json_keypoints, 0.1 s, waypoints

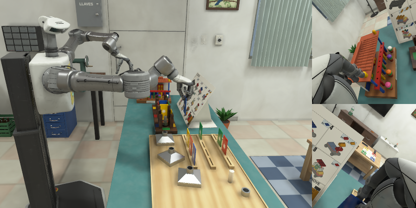R 726 -252 230, 11 -3 -99, 95 -29 11, 0, tips 17 41 134, 25 55 135, 7 56 134, -11 47 60. L 512 333 266, 0 0 -100, -97 -26 0, 104, tips 9 10 133, 25 -112 135, 6 -113 135, -11 -113 131. Base. Camera 153 -1310 649, 33 87 -36, 94 -34 1
{"right": {"points": [713.0, -248.5, 349.2, 716.3, -249.5, 228.8, 735.3, -255.2, 231.1], "thumb": [17.1, 41.3, 133.6], "index": [25.4, 55.4, 135.4], "middle": [6.9, 56.2, 134.4], "ring": [-10.6, 46.6, 60.4]}, "left": {"points": [512.0, 332.3, 385.6, 451.9, 316.7, 265.7, 571.5, 348.3, 265.4], "thumb": [8.8, 9.9, 133.1], "index": [24.9, -112.5, 134.8], "middle": [6.5, -112.6, 135.3], "ring": [-11.4, -113.2, 131.3]}, "base": [0.0, 0.0, 0.000]}

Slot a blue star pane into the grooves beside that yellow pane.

{"right": {"points": [674.6, -209.4, 353.4, 677.4, -210.2, 233.0, 696.3, -216.2, 235.1], "thumb": [17.7, 54.4, 128.6], "index": [23.9, 48.9, 132.3], "middle": [5.9, 51.1, 131.9], "ring": [-10.6, 46.7, 60.4]}, "left": {"points": [511.6, 332.8, 385.3, 451.7, 317.4, 265.3, 571.7, 347.8, 265.3]}, "base": [-0.2, -0.1, 0.000]}
